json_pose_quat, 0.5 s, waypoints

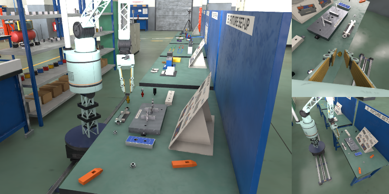R -112 -699 91, -38 -49 -78, -80 61 0, 34. Base. Camera -1095 -1820 586, 67 65 -35, 69 -72 0
{"arm": {"position": [-0.112, -0.699, 0.091], "rotation": [0.295, 0.420, -0.846, 0.145], "gripper": 0.034}, "base": [0.000, 0.000, 0.000]}

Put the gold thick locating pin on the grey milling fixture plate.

{"arm": {"position": [-0.123, -0.710, 0.059], "rotation": [0.294, 0.421, -0.846, 0.146]}}
